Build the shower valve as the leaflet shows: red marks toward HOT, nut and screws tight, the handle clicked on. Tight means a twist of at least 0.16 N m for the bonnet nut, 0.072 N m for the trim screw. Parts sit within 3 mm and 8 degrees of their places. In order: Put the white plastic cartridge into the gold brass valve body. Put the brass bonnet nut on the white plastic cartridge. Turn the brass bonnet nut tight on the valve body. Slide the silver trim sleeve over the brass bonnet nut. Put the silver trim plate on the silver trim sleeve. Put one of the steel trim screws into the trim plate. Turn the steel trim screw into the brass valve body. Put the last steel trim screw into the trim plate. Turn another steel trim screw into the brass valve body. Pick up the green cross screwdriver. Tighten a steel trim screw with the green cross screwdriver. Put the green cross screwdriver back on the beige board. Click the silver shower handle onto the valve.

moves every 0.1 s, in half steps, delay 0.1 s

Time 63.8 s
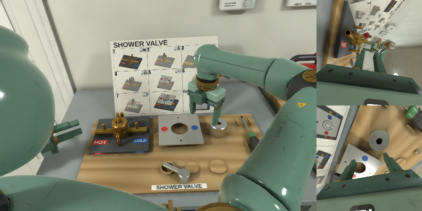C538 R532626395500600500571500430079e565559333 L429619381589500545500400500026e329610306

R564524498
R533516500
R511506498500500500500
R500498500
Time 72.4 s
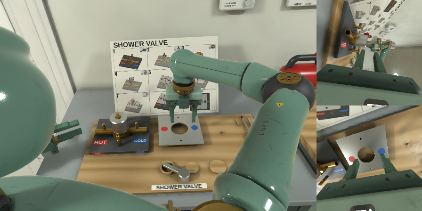C538 R514630396499600500600501498062e559566339 L429619381589500545500400500026e328610306

R528522499501498498500
hold
R501500498
hold
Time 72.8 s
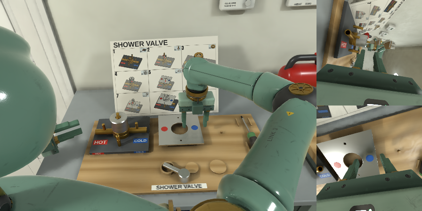C538 R522635396500600500600500501062e563569337 L429619381589500545500400500026e328610306

hold
hold
R497512498
R498526496498498499500
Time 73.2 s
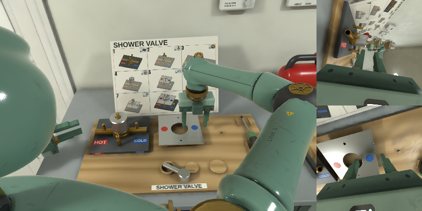C538 R522635396500600500600500501062e563569337 L429619381589500545500400500026e328610306

R498522496
R498506499500500500500
hold
hold
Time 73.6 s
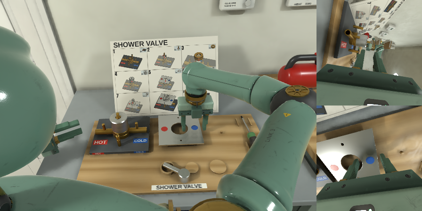C538 R522639396500600500600500501062e563571337 L429619381589500545500400500026e328610306

R500500500500500500460
R500500500500500500460
R501498498500500500460
R501498498500500500490
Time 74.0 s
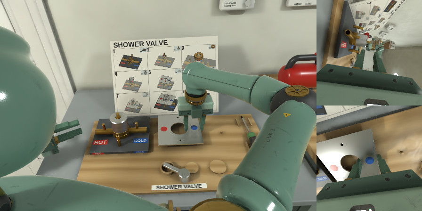C538 R522639396500600500600500501044e563571338 L429619381589500545500400500026e328610306

R500498500502500501490
R498498499502500501490
hold
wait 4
R498474499
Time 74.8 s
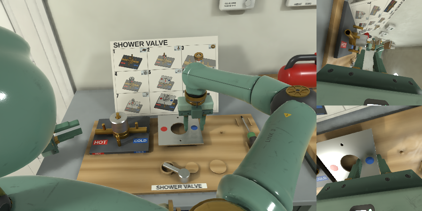C538 R522639396500600500600500501044e563571337 L429619381589500545500400500026e328610306

R490446500
R466428499
R438426498
R418436498498500499500
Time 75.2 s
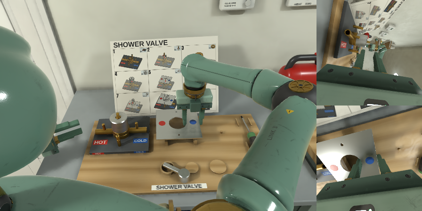C538 R519630396500600500600500501044e562567338 L429619381589500545500400500026e328610306

R408446498
R402452496
R402456496
R402456496500500500500
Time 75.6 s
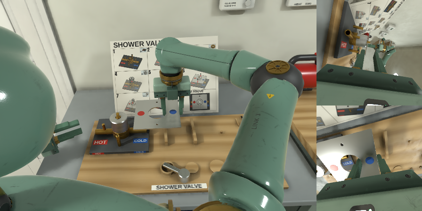C538 R500618395501600499600499501044e550559344 L429619381589500545500400500026e328610306

R401458498
R398466498
R402480496500500500500
R430514497
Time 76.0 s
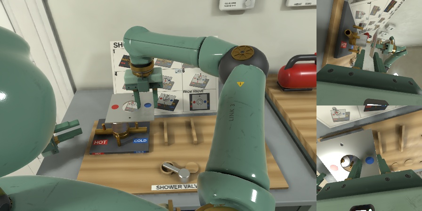C538 R480610395502600499600498501044e534553349 L429619381589500545500400500026e328610306

R460546497
R487552498
R497536498
R501516498
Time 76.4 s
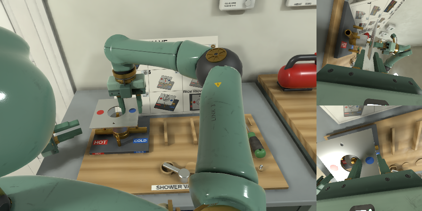C538 R469617394502600499600498501044e526556352 L429619381589500545500400500026e328610306

R501504498
hold
hold
L515500504
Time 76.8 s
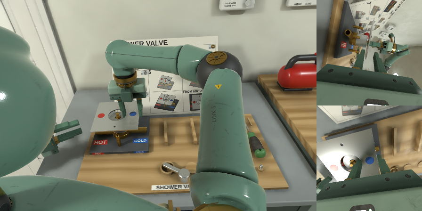C538 R469620394502600499600498501044e526558352 L429619381589500545500400500026e328610306

L530500510500502500500
L544500515
L550502520
L551502521
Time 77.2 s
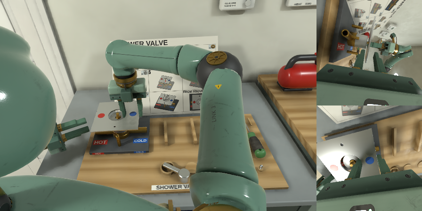C538 R469620394502600499600498501044e526558352 L435619383590500544500400500026e331611310

L545500519
L533498513499500502500
L520498507
L510498503
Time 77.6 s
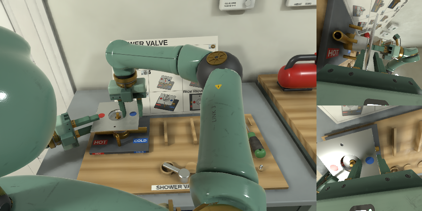C538 R469620394502600499600498501044e526558352 L444619387590501544501400500026e338613318

hold
hold
hold
L500500497500500500474
hold
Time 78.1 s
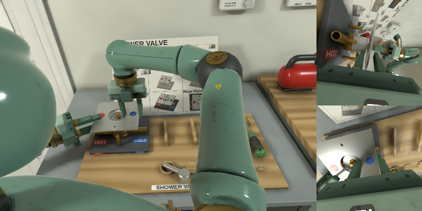C538 R469619394502600499600498501044e526558352 L445619388590501544501400501026e338613319

hold
hold
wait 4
L498498499
hold
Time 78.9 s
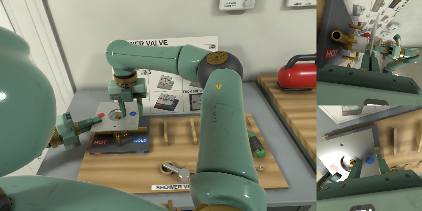C538 R469619394502600499600498501044e526558352 L445619388590501544500400501003e339613319

hold
hold
R501498498500500500516
hold
hold
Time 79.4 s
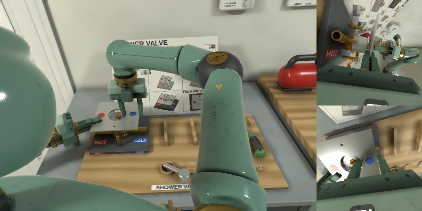C538 R469619394501600499600499501059e526558352 L444620388590501544501400501003e338613319

hold
R498490499
R500470500 L501496498
R501456498
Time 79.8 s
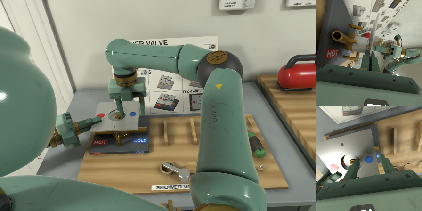C538 R469619394501600499600499501060e526558352 L444620388590501544501400501003e338612319

R501452498
R501462498
R498480499
hold
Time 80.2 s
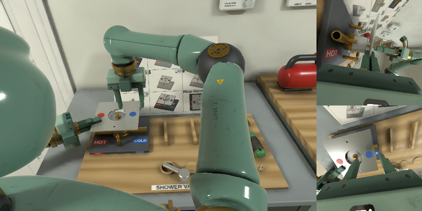C538 R469610394501600499600499501060e526553350 L444619388590501544501400501003e338612319

hold
R501500498
hold
hold
R501500498
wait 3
L504498498
L507500498
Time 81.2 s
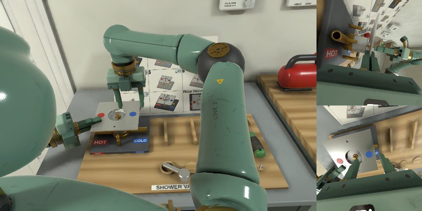C538 R469610394501600499600499501060e526553350 L444619388590501544501400501003e338612319

L504506498
L501510498
L500512497
L501510498
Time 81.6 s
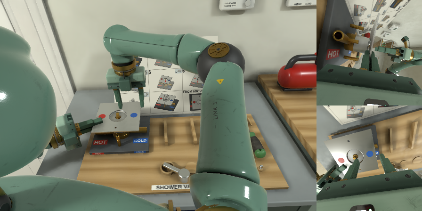C538 R469610394501600499600499501060e526553350 L445621388590501544501400501003e339613319

hold
hold
hold
L498498499
L500502500
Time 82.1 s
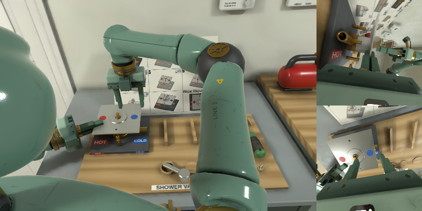C538 R469610394501600499600499501060e526553350 L445623388590501544501400501003e339615319

L500510500
L501516498
L500518497
L500518497
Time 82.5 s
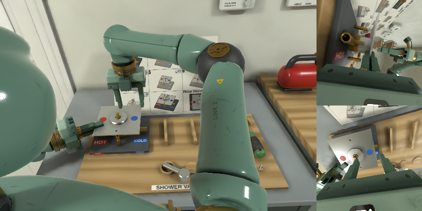C538 R469610394501600499600499501060e526553350 L445625388590501544501400501003e340616318

L500514500
L501512498
L501506498
hold
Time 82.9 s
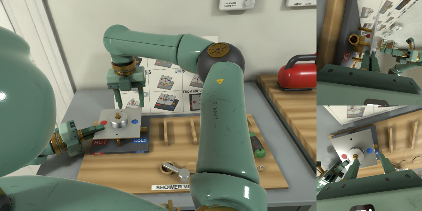C538 R469610394501600499600499501060e526553350 L445628388590501544501400501003e341619317

hold
R522506487500484500466e528498493
R545512477500466500500
R569516465500450500500
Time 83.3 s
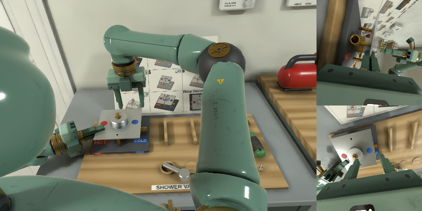C538 R471610394502600499600498505045e528552350 L445629388590501544501400500003e341619317

R583522460499440502500
R590524458499436502500
R589524455497434500500
R589524455498434499500
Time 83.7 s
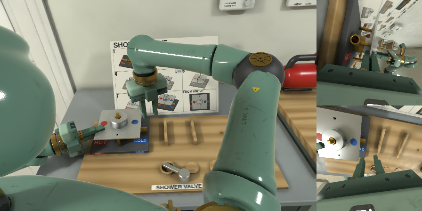C538 R487615386501600500590499544026e546558345 L445629388590501544501400500003e341619317

R589524455498434499500
R592524454497434500500
R591524456497434500500
R588524456498434499500
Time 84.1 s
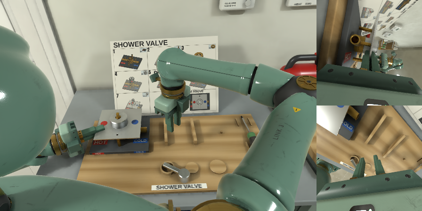C538 R506620377501600501559499581026e565566335 L445629388590501544501400500003e341619317

R588524456500434500500
R589524455497434500500
R592524454497434500500
R589524455498434499500
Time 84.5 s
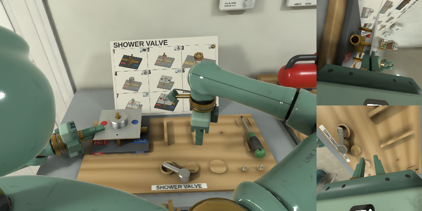C538 R525625368500600501515499599026e579573320 L445629388590501544501400500003e341619317

R588524456498434499500
R588526456497434500500
R587528458497436500500
R568530466500448500500
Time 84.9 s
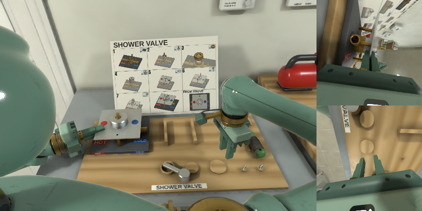C538 R544631359500600500467500594026e588577301 L445629388590501544501400500003e341619317

R549530475500462500500
R526520485500480500500
hold
hold
